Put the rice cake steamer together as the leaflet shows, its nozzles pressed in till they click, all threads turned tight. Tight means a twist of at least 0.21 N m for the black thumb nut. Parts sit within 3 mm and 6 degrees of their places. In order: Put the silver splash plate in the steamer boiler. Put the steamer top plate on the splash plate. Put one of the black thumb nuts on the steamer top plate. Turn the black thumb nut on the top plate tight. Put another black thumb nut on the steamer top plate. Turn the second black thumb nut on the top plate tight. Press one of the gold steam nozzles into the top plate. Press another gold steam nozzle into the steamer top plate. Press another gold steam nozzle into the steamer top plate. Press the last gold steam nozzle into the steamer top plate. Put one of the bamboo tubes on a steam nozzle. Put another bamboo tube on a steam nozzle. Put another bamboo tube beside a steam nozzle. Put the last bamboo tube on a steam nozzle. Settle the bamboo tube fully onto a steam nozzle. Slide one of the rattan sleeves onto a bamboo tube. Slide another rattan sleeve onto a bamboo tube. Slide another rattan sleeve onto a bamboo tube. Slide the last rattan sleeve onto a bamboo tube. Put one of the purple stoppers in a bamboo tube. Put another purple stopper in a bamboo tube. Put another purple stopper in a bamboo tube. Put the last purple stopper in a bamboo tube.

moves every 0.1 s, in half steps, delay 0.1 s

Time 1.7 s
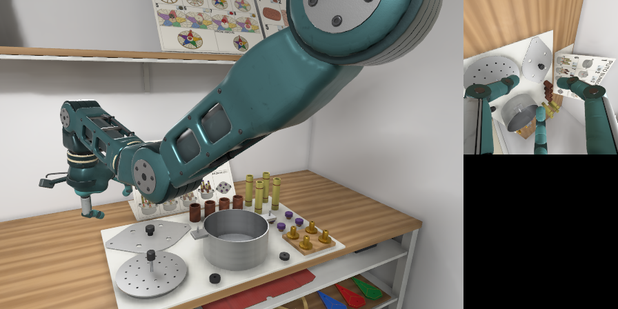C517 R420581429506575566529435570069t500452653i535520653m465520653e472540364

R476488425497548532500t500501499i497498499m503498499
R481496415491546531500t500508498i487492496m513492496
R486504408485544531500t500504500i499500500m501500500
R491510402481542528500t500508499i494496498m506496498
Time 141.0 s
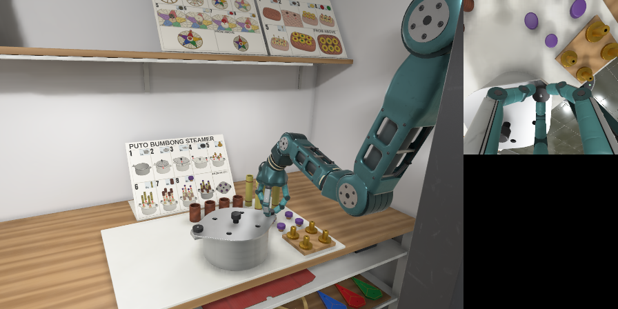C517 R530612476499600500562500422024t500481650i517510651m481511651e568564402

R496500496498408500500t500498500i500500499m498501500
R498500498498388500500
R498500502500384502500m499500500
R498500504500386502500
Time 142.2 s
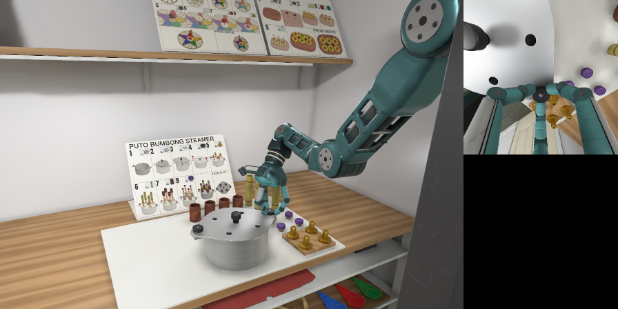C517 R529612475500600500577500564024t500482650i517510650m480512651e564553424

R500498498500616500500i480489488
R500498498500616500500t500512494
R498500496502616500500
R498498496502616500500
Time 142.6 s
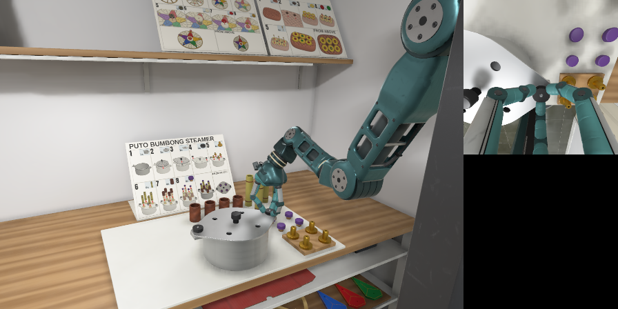C517 R529612476500600499599500484023t500482650i517510650m481511651e568561411

R496498496502608500500t500510496i485491492m517490491
R494498495502566500500t500503499i495497498m506497498
R494498495502516500500t500499500i501500500m499500500
R496500496500462500500m498501500
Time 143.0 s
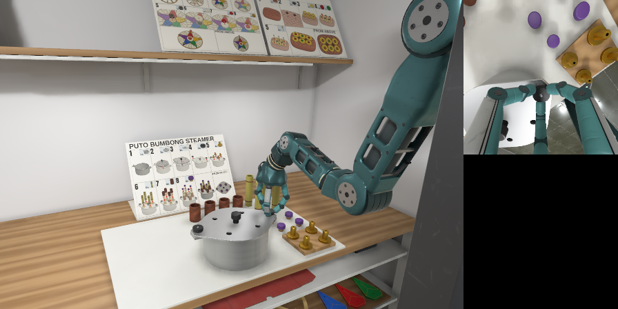C517 R530612476499600500565500424024t500481650i518510651m481511651e568564403

R496500496500422498500t500499499i500500499
R498500498500404498500
R500500502500400500500i497498499
R500500502500400502500
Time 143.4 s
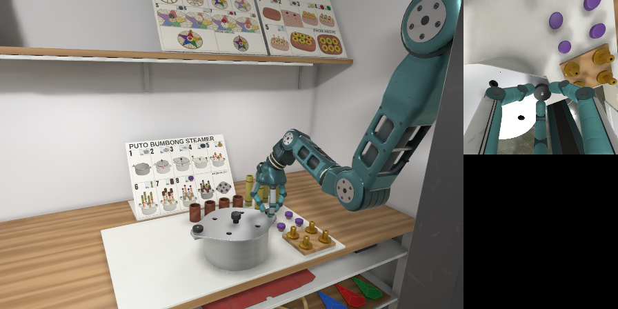C517 R529611475501600500592499461029t500480650i521512651m479512651e568563407

R498500502500408502500t500494503i502501501m500500501
R498498502500444500500i503502501m502499501
R500498500498488500500
R500500500498536500500t500502499i496498499m504498498
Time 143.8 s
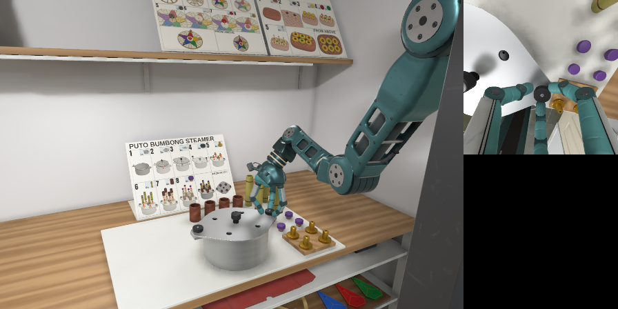C517 R529611475500600500597500522033t500475652i522512652m479512652e567558416

R502500500500572500500t500511496i485491494m513492493
R500500500502586500500t500519492i477486488m522488487
R498500500502588500500t500517492i478487487m522487487
R498498498500590500500t500513494
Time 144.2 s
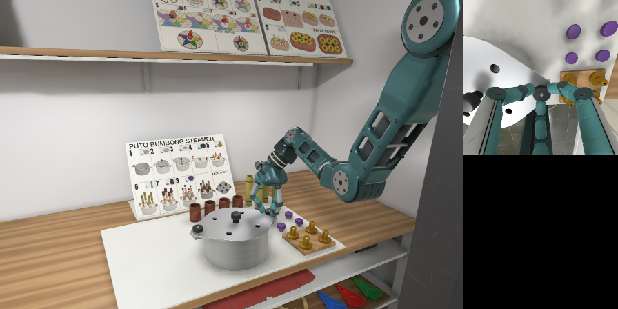C517 R529612475500600500598500480024t500481650i518511651m481511651e568562410

R496498498500586500500
R496498500502562500500
R496498500502536500500
R496498500500520500500
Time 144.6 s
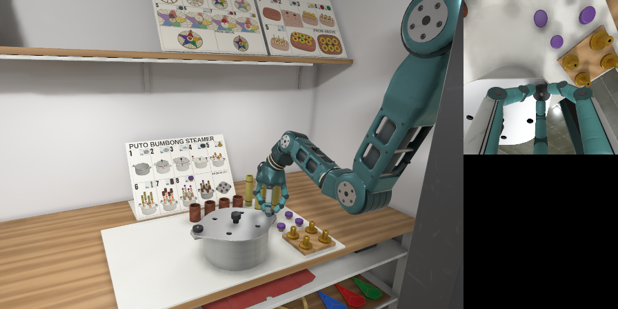C517 R529612475500600500571500430023t500481650i518511651m483510650e568564403

R496498500500514500500
hold
hold
R498500500500500500500
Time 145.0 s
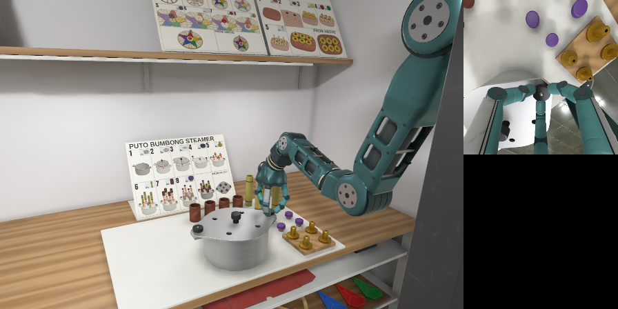C517 R529612475500600500564500423023t500481650i518511651m483510650e568564402

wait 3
Rt500511494i481489489m517491490
Rt500505498i492495497m507496497
Rt500499500i500500501m499500500
Rt500499500i501500500
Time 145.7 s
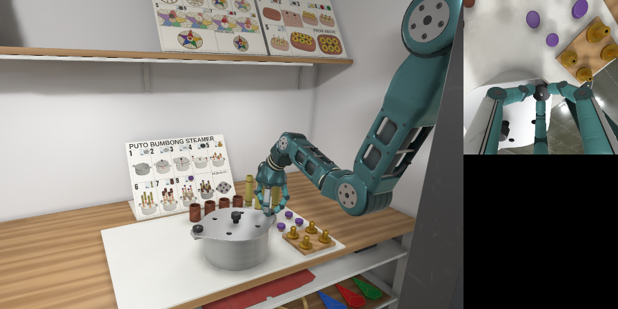C517 R529612475500600500564500423024t500481650i519511651m482510651e568564402

Rt500498500i501501500m499501500
Rt500498500i501501499m499501500
Rt500498500m498501500
hold
hold
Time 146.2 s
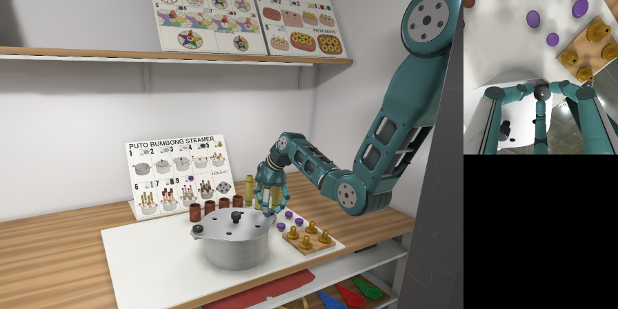C517 R529612475500600500564500423031t500478650i522513651m480512651e568564402

Ri500500499
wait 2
R502498500t500496502i502501501m498501501
R504498500500494500500t500499501i498499500m503498500
R504500500500464500500t500503499i494496498m507496497
R502500500500430500500t500507498i491495497m509495496
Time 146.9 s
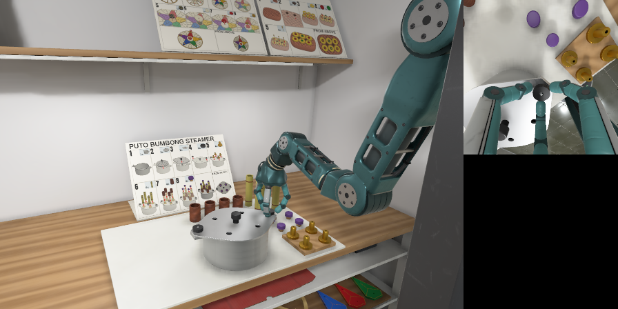C517 R529611475500600500568500426032t500476651i522513651m480512651e568564403

R500500502500414500500t500497501i502501502m496502501
R500498504500412502500t500495502i505503503m493504503
R500498502500412502500t500494502m493504503
R500500500500418500500t500501501i500500501m499500502
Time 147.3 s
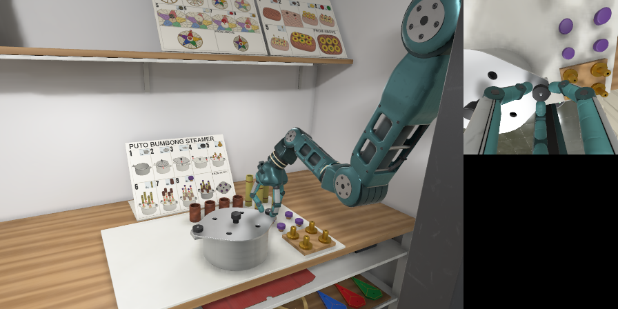C517 R530611475500600500598500480035t500474652i522513652m478513652e568562409

R500500500500450500500t500505500i496498500m504498500
R500500500498492500500i495497500m506497500
R500500500498548500500t500506500i495497500m506497499
R500500500500594500500t500502499i497498498m504498498
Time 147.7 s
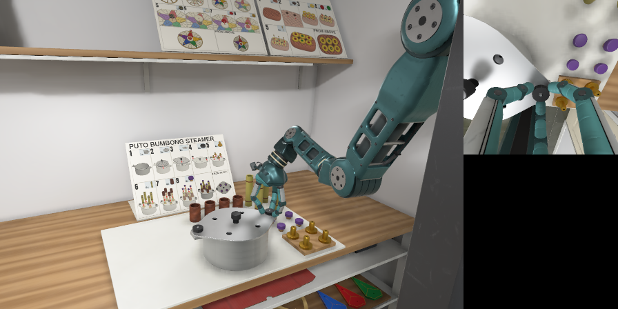C517 R530611475500600500600500504029t500478652i520511653m480512653e567560414

R500500498500612500500t500508496i490494494m512493494
R500500500502610500500t500514492i482490489m519489489
R498498500502576500500t500518491i479488487m522488487
R498498502502540500500t500519491i478487487m522487486
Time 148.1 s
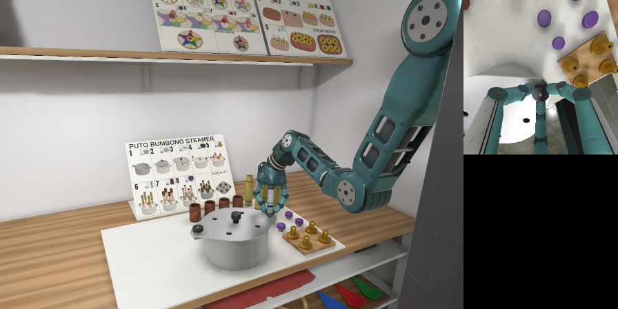C517 R530612475500600499574500433024t500480651i517510651m483510652e568564404

R498498502502520500500i477487486
R500496500502514500500m523487486
hold
R500498500500504500500
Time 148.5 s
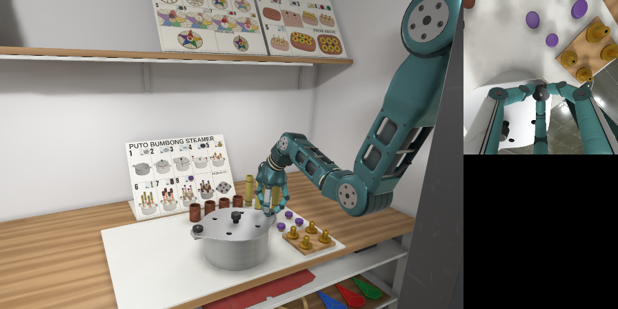C517 R530612475500600500564500423023t500481651i518510651m483510651e568564402

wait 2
Rt500509496i488493494m512493494
Rt500501500i499500500m501500500
Rt500499500i501500500m499500500
Rt500498500i501501500m499501500
Rt500498499i501501499m499501499
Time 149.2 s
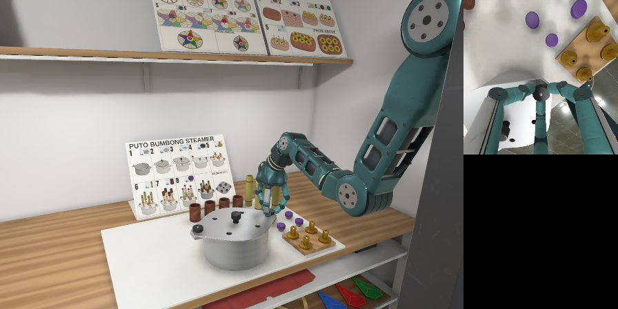C517 R530611475500600500563500423026t500479652i519511652m481511652e568564402

R500500500t500498499i502501499m498501499
Rt500495500i504503500m496502500
Rt500495501
Rt500496501i503502501m497502501
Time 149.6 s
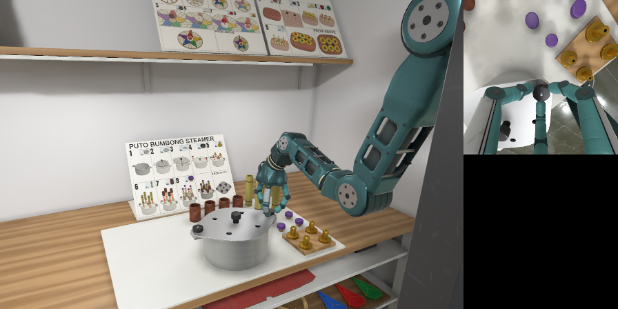C517 R529611475500600500563500422032t500476651i521512651m479512652e568564402

hold
hold
Rt500499500
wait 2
R502488498500498500500
R504474498500494500500
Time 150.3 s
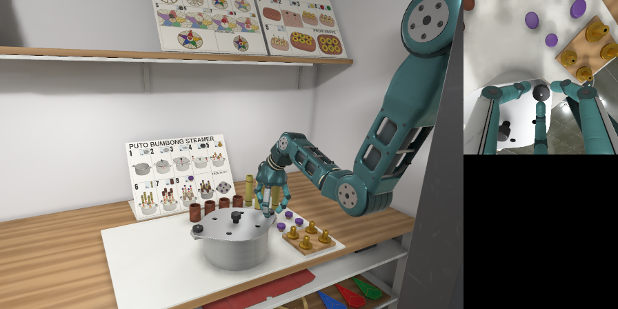C517 R530611475500600500563500422039t500472652i524514652m476514652e568564402

R513466495500482500500t500503499i496498499m505497498
R521464492500470500500t500501500i499499500m502499500
R531472489500458500500t500503500i496498499m505497499
R540480488498450500500t500509497i488493495m512493495
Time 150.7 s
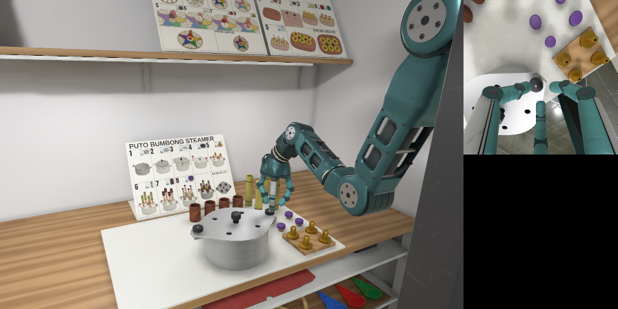C517 R533604474500600501575501434035t500473652i522513652m479512652e569564403

R542492486498446500500t500502501i499499501m500500501
R540500486500444500500t500505498i494496498m507496497
R540510486500444500500t500497502i505503503m494503503
R540518486498444500500
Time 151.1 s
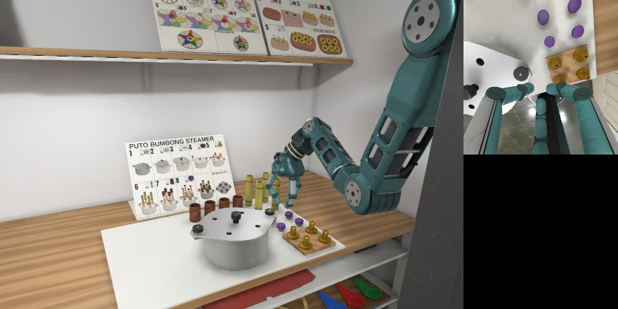C517 R542603471499600501595501470022t500479651i516509650m485509650e573565404

R540524486498444500500
R540530488500444500500
R540540488500444500500
R540548488500446498500
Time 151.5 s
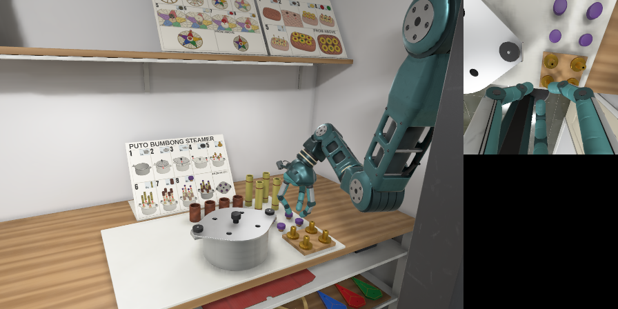C517 R551609468499600500599501512030t500476652i520512652m480512652e576564405

R536552488500452498500
R529550489498460500500
R519540494498474500500
R508526497500486498500
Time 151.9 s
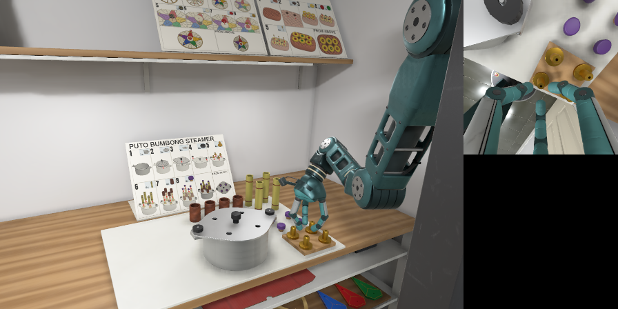C517 R558620465499600499590501544030t500476652i520512652m480512652e578564407

R502512498
hold
R500500500
hold
hold
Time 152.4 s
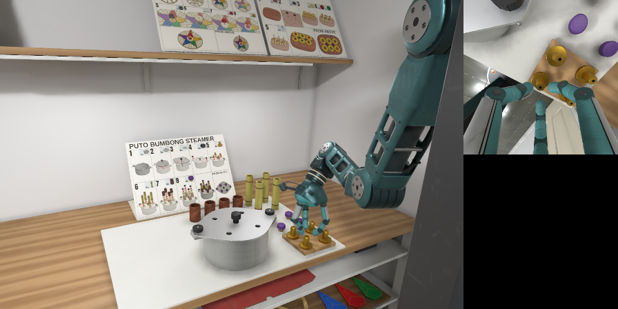C517 R558622465500600500588500547030t500476652i520512652m480512652e578563407

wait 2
R500508500
R500518500
R500532500
R500540500
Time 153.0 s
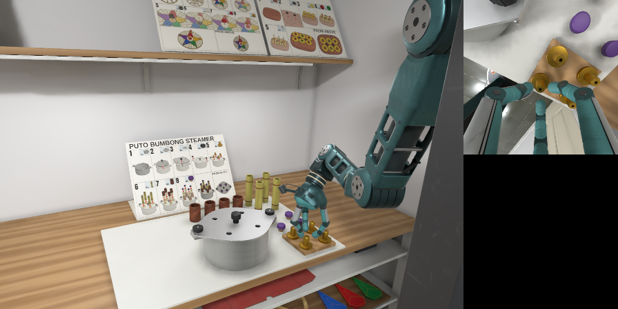C517 R558625465500600500588500547030t500476652i520512652m480512652e578563408

R500534498
R500524500
R500512500
hold
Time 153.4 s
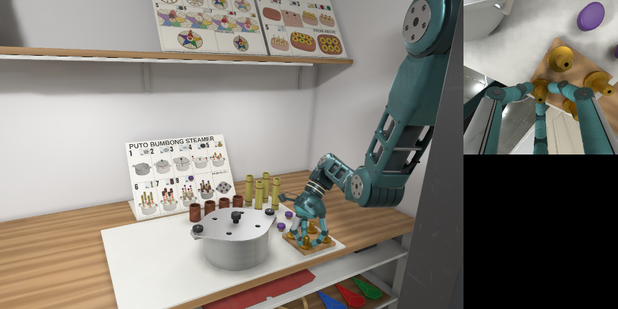C517 R558632465500600499588500547030t500476652i520512652m480512652e578563408

hold
Rt500505500i496498500m504498500
hold
Rt500505500i496498500m504498500
Rt500505500i496498500m504498500
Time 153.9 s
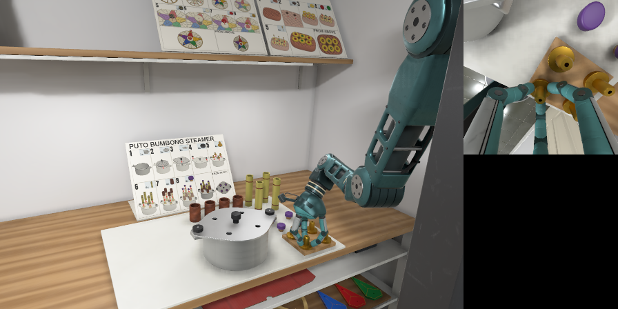C517 R558632465500600500588500547025t500480652i518511652m482510652e578563408

Rt500505500i496498500m504498500
Rt500501500i499500500m501500500
Rt500505497i493496496m507496496
Rt500512493i485491490m516491490
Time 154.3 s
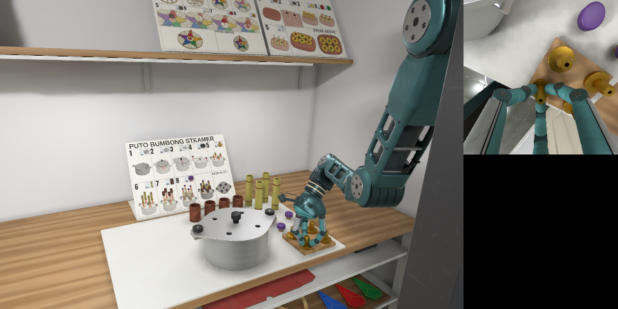C517 R558632465500600500588500547017t500484653i515509653m485509653e578563408

R500496500t500515492i481489488m520489488
R500488500t500516491i480488487m521488486
R500478500t500518489i477487484m524486483
R500468500t500519489
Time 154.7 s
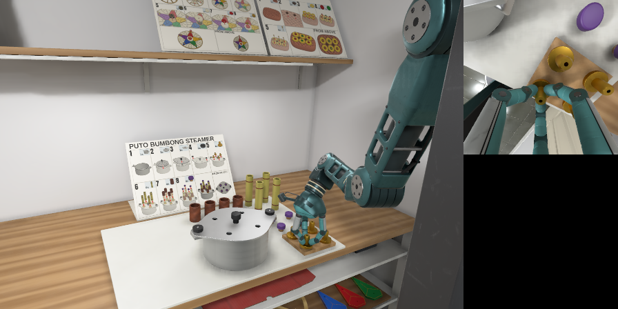C517 R558631465500600500588500547013t500485651i513507651m487508651e578563408

R492452499500502500500i476486483
R478432500500508502500t500519489m525485482
R460422502500514500500i475486482m526485481
R442420500500520500500
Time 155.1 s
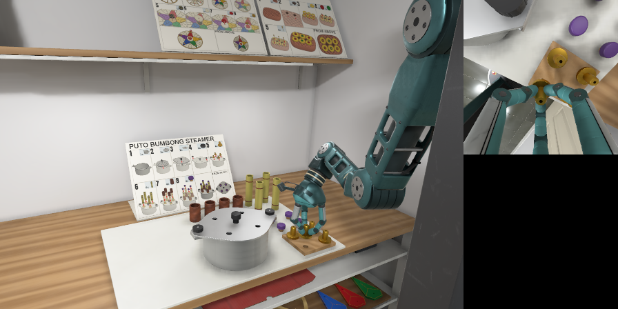C517 R556620465500600500589500545013t500486651i513507651m487508651e577564407

R430424500500524500500
R421426501500528500500
R417432501498530500500
R413442501500532502500
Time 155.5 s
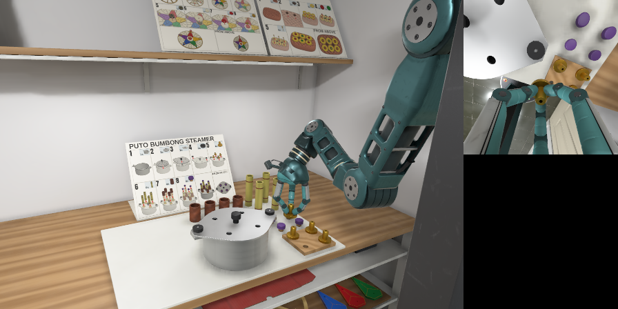C517 R542603465501600500596499528012t500486651i513507651m487508651e572563408

R409456500500534502500
R405468502500536502500
R401480501500536502500
R399492501500536500500
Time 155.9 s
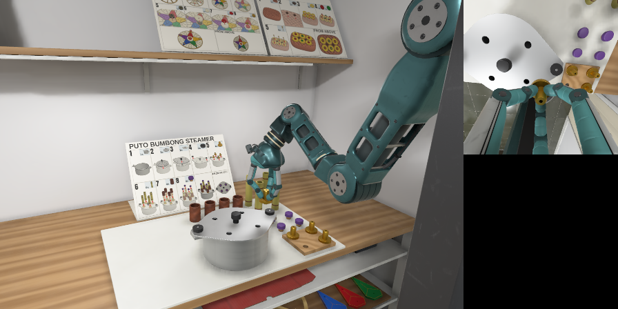C517 R522593465500600500600500503012t500486651i513507651m487508651e564561411

R401508501500536500500
R401526501502536502500
R409540500502534502500
R422546499502530500500
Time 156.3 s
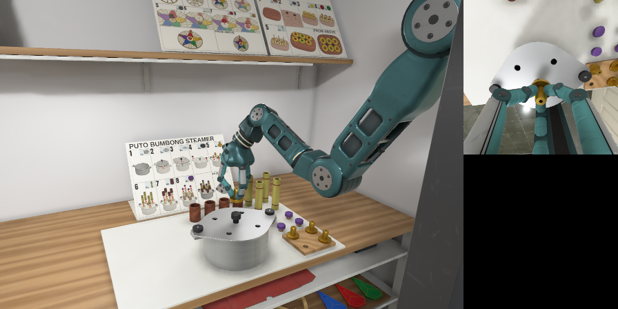C517 R500595466500600499597500476012t500486651i513507651m487507651e554558412

R444540500502520500500
R468530501502512500500
R488520501
hold
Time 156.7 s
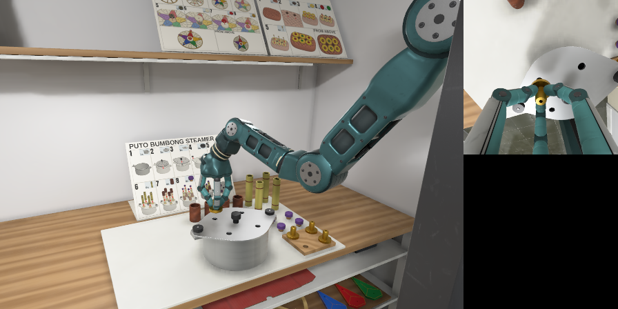C517 R486603466501600500592499461012t500486651i513507651m487507651e547555411

hold
hold
hold
hold
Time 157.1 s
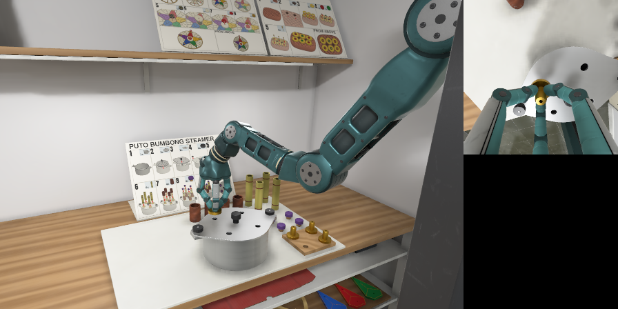C517 R486604466500600500592500460012t500486651i513507651m487507651e547555411

hold
hold
R502508502498500502500
R502516504494502503500
R500516504
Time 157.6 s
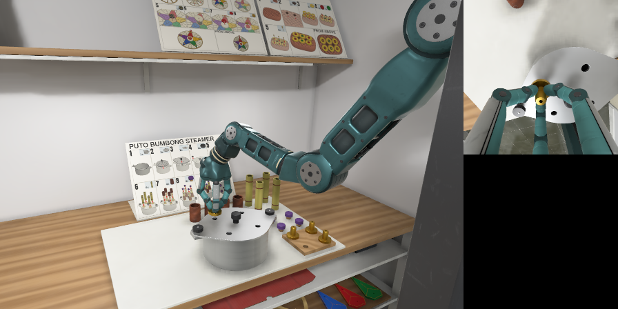C517 R486606466499600499592500460012t500486651i513507651m487507651e547555411

R500512504
R500514500
R500516500
R500520500
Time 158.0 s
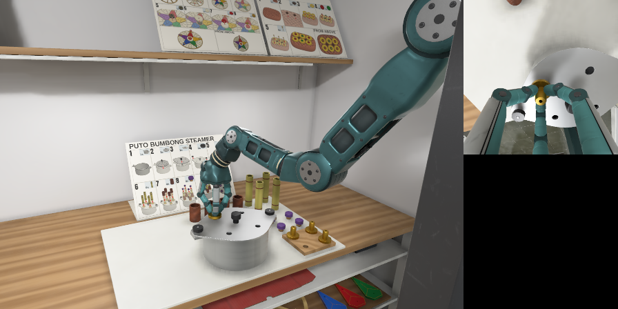C517 R486609466499600497591500459012t500486651i513507650m487507651e547555412

R502524500
R502528500t500520488m526484480
R500530500t500521488i475485482m526484480
R500524500m527483480
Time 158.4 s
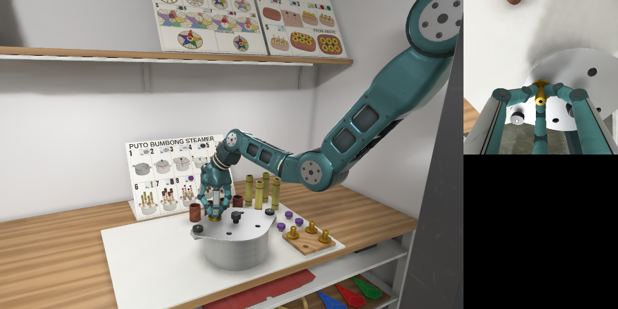C517 R486610466498600498591501459012t500486650i512507650m487508650e547555412

Rt500522487i473484480m529484479
Ri472484479m529483478
hold
Rt500517491i478487486m523487485
R502512500t500506497i492495496m508495496
R502504500t500499500i500500501m500500501
